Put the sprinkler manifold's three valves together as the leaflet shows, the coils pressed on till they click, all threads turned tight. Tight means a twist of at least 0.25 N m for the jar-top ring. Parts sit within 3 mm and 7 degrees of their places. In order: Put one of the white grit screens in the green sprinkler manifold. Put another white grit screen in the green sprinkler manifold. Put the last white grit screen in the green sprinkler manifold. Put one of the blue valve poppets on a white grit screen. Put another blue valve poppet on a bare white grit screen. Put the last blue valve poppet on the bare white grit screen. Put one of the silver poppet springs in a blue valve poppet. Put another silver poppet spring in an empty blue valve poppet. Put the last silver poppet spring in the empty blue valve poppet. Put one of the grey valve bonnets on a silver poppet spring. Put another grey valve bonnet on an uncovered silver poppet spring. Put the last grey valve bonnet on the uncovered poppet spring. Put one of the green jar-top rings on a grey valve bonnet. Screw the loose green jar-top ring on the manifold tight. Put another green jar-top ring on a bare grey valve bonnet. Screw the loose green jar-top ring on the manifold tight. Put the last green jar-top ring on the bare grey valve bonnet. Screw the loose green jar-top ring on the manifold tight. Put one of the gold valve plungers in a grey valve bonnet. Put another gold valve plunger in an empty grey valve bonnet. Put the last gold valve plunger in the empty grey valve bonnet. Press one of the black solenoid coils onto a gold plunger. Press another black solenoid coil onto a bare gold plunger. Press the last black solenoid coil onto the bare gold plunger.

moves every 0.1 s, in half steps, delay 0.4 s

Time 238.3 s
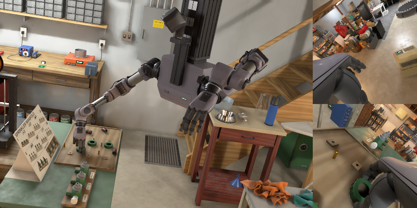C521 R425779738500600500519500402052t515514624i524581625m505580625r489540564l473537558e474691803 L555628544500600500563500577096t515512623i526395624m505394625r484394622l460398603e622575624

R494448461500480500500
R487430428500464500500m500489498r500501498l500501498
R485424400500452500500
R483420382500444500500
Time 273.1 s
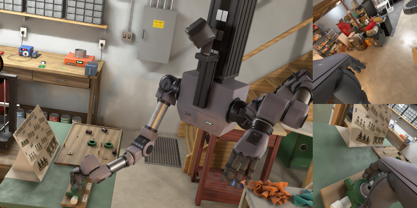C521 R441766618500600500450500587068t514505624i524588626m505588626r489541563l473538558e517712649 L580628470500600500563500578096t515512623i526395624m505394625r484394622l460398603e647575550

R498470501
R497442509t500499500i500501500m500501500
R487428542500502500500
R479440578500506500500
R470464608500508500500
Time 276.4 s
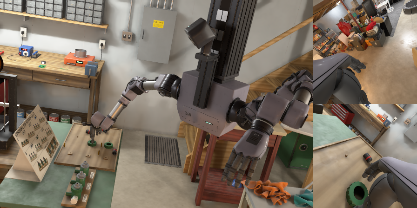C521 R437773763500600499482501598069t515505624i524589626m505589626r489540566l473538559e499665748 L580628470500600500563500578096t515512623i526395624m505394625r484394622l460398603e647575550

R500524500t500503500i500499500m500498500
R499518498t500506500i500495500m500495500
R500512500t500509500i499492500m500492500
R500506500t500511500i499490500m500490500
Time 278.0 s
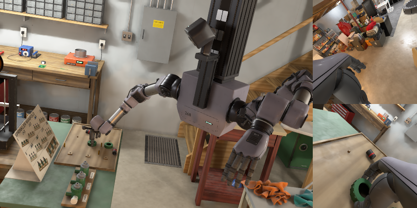C521 R437779763500600500482500598050t515515624i523580625m505580625r489540561l473538555e504676746 L580628470500600500563500578096t515512623i526395624m505394625r484394622l460398603e647575550

R474494386480440470500r500501498l500501498
R475492388480436473500
R483492389479436475500
R488488389479434478500r500501499l500501499
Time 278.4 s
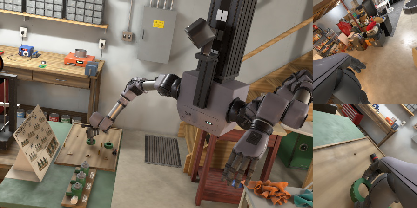C521 R435773754508600496467506594050t515515624i523580626m505580625r488541558l473539553e498666747 L580628470500600500563500578096t515512623i526395624m505394625r484394622l460398603e647575550

R491486391480432480500
R494484392479432483500
R498482394480434487500
R498476394477432491500
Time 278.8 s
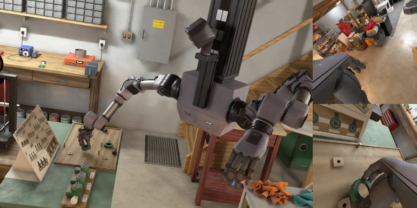C521 R432771731530595491433528569050t515514624i523580626m505580625r488542557l472539551e492664744 L580628470500600500563500578096t515512623i526395624m505394625r484394622l460398603e647575550

R497470397478432495500
R496464395478432500500
R496460398479432504500
R494456399478430507500
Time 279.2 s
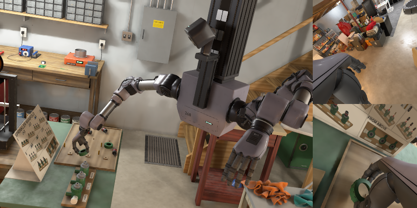C521 R431768709544590497414543526050t515514624i523580626m505580625r488543556l472540551e489664741 L580628470500600500563500578096t515512623i526395624m505394625r484394622l460398603e647575550

R494452402480430510500
R497452404480432513500
R511464417480432513500
R523478433480432513500
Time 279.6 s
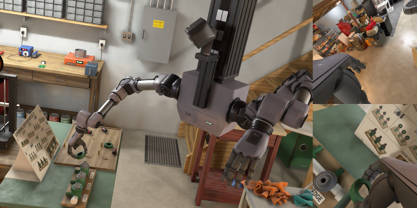C521 R431760688543590505413543476050t515514624i523580626m505580625r488543556l472540551e486664739 L580628470500600500563500578096t515512623i526395624m505394625r484394622l460398603e647575550

R533488441481432515500
R537492443481434515500
R538494444480434517500
R536494448478434521500
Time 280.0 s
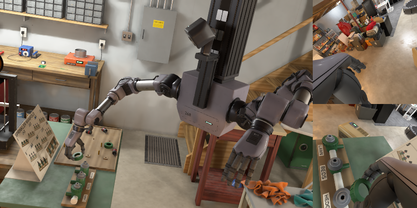C521 R431752670531594511433530432050t515514624i523580626m505580625r488543556l472540551e483664736 L580628470500600500563500578096t515512623i526395624m505394625r484394622l460398603e647575550

R533498448479438523500
R527504449481446522500
R518518448487468513500
R508526454
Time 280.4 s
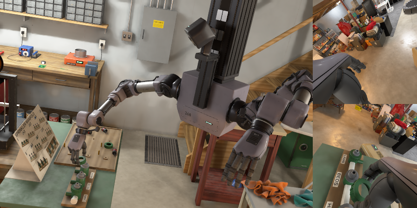C521 R438750658514599509470513405050t515514624i523580626m505580625r488543556l472540551e484667735 L580628470500600500563500578096t515512623i526395624m505394625r484394622l460398603e647575550

R504522469
hold
hold
hold
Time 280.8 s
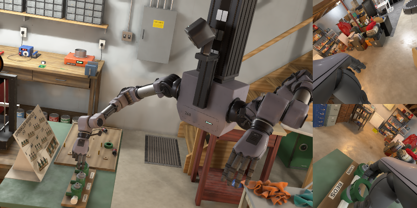C521 R442751648500600500500500400050t515514624i523580626m505580625r488543556l472540551e488678732 L580628470500600500563500578096t515512623i526395624m505394625r484394622l460398603e647575550

R503506501
R503514501
R503526501
R500532500
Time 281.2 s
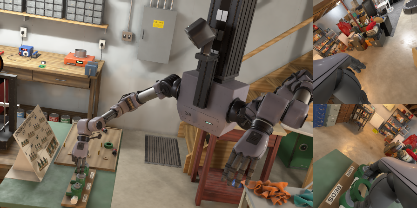C521 R442754645500600500500500400050t515514624i523580626m505580625r488543556l472540551e491686728 L580628470500600500563500578096t515512623i526395624m505394625r484394622l460398603e647575550

R500534500
R500532500
R498522501
R500514500
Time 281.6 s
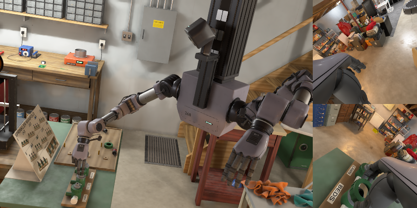C521 R443758645500600500500500400050t515514624i523580626m505580625r488543556l472540551e493689727 L580628470500600500563500578096t515512623i526395624m505394625r484394622l460398603e647575550

hold
R500504500
hold
hold
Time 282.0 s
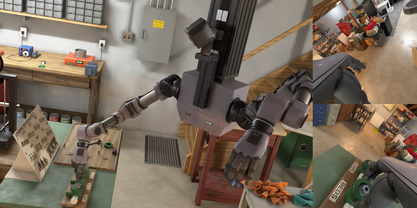C521 R443763645500600500500500400050t515514624i523579626m505580625r488543556l472540551e496694723 L580628470500600500563500578096t515512623i526395624m505394625r484394622l460398603e647575550

R500502500501540502500t502525495i499488498
R502504499501582502500t502527494i499487498m500487497
R502502499498602501500t501527494
R502502499498606501500
R500502500500608500500
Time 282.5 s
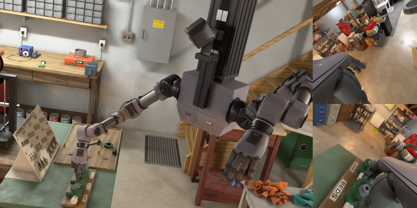C521 R442764645500600500498500400050t515514624i523579626m505580625r488543556l472540551e496694723 L580628470500600500563500578096t515512623i526395624m505394625r484394622l460398603e647575550

R499502498501608502500
R499504498501608502500
R500504500501606502500
R498502501501608502500
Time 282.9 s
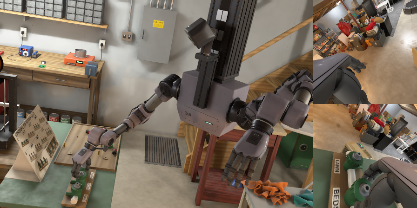C521 R443764645501600500441501419050t514515624i523580625m505580625r488543556l472540551e510702724 L580628470500600500563500578096t515512623i526395624m505394625r484394622l460398603e647575550

R498504501503606501500
R498504501503608501500
R500502500502606499500
R500502500502608499500
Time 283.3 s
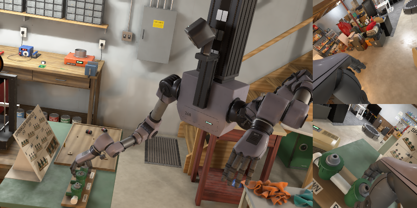C521 R442764644500600499401500490050t514515624i523580625m505580625r488543556l472540551e524715708 L580628470500600500563500578096t515512623i526395624m505394625r484394622l460398603e647575550

R498504501502606499500t502520497i499490499m500490498
R501504502502606499500t501507500i500497500m500496500
R501502502502600499500t501500500i500501500m500501500
R501502502502566499500t500499500
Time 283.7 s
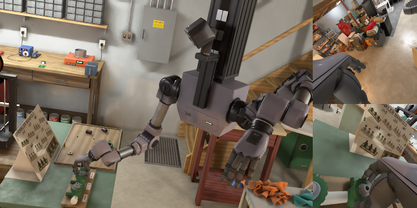C521 R442764644500600499420501560050t514515624i523580625m505580625r488543556l472540551e525720686 L580628470500600500563500578096t515512623i526395624m505394625r484394622l460398603e647575550

Ri500501500m500501500
R501502502502506499500t500499500i500501500
Rt500498500i500503500m500503500
Rt501493500i501507500m500506500r500499503l500499502
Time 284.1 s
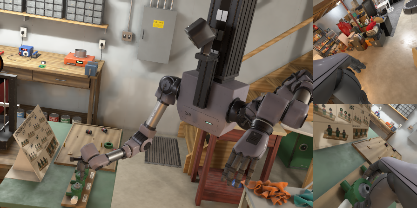C521 R442764644499600499479501598053t514513624i524581625m505581626r488543556l472540551e515717670 L580628470500600500563500578096t515512623i526395624m505394625r484394622l460398603e647575550

Rt501493500m500507500r500498506l500499504
Rt501495500i500503500m500503500r500497507l500499505
R500500500500490500500t500499500r500499506l500499505
R500500500500452500500r500500504l500499504
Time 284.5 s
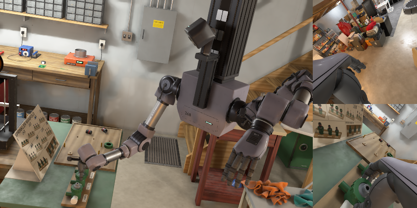C521 R442764645500600500484500599057t514511624i524583625m505583625r488543556l472540551e512716667 L580628470500600500563500578096t515512623i526395624m505394625r484394622l460398603e647575550

R502502499500414500500l500499503
R503502501500394500500l500499502
R502500499500388500500r500500501
R500498500498388501500l500500501
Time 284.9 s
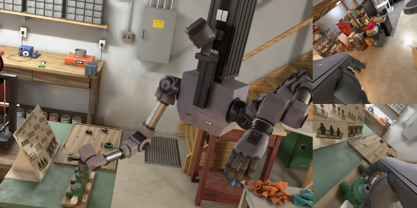C521 R442764644500600500479500598068t515505624i524588625m505588625r489540564l473539557e513716668 L580628470500600500563500578096t515512623i526395624m505394625r484394622l460398603e647575550

R503498501498388501500
R503498501498388501500
R503498501498390501500
R501498502498388501500
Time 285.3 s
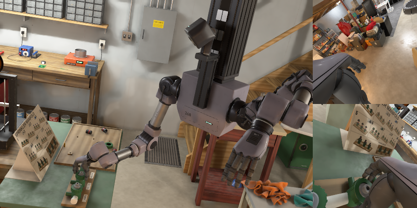C521 R442765644501600500419500558067t515506624i524588625m505588625r489540566l473537559e523720681 L580628470500600500563500578096t515512623i526395624m505394625r484394622l460398603e647575550

R501498502497390499500
R500498500497388499500
R500498500497388499500
R500498500496394498500
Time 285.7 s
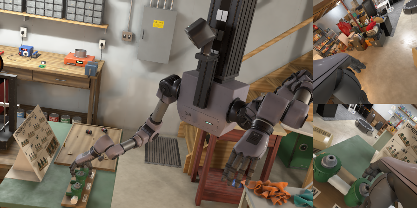C521 R442765644500600501400500493067t515506624i524588625m505588625r489540566l473538560e525717703 L580628470500600500563500578096t515512623i526395624m505394625r484394622l460398603e647575550

R499498503498394497500
R498496501499396498500
R498496501499394498500
R499496498498392497500
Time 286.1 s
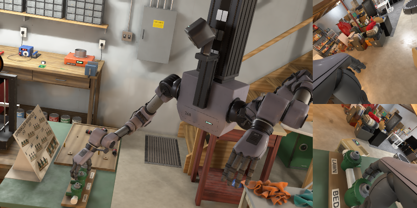C521 R443765644499600501442501419067t515506624i524588625m505588625r489540566l473538560e513705722 L580628470500600500563500578096t515512623i526395624m505394625r484394622l460398603e647575550

R499496498498390497500
R501496497498390497500
R501498497499386498500t500501500i500499500m500499500
R499498498501390497500t500505500i500496500m500495500
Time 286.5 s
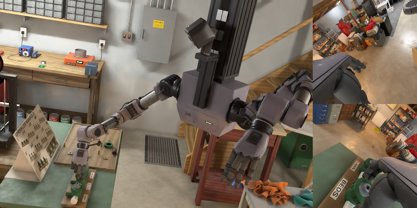C521 R442765645499600502512502401067t515506624i524588625m505588625r489540566l473538560e497696722 L580628470500600500563500578096t515512623i526395624m505394625r484394622l460398603e647575550

R501498497502394499500t500508500i499492500m500492500
R501496497502430499500t500511500i499490500m500490500
R502498499503468498500t500510500i499494500m500495500
Rt500498500i500500499m500495500
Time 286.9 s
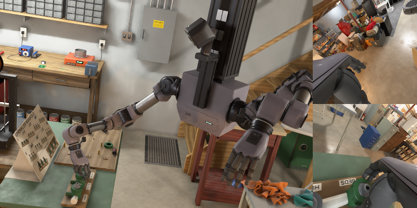C521 R442764645499600500572501430067t515506624i524588625m505588625r489540566l473538560e489700702 L580628470500600500563500578096t515512623i526395624m505394625r484394622l460398603e647575550

Rt501507500i500496500m500496499r500500499l500500499
Rt502517498i499491499m500491498r500500497l500500497
R500498500500500500500t503528495i499487499m500488497
R500500500500520500500t503526495m500488496r500500497
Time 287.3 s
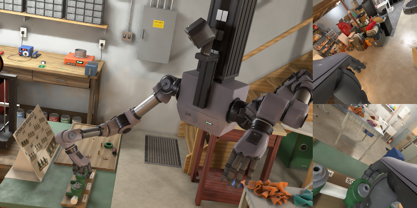C521 R442764645500600500597500474052t514512625i524580626m505580626r489540566l473538560e486702684 L580628470500600500563500578096t515512623i526395624m505394625r484394622l460398603e647575550

R501502502500560500500t503528494i499485498m500486496r500500497l500500498
R501502502500596500500l500500498
R501502502500610500500r500500497l500500498
R501502502498610501500l500500498
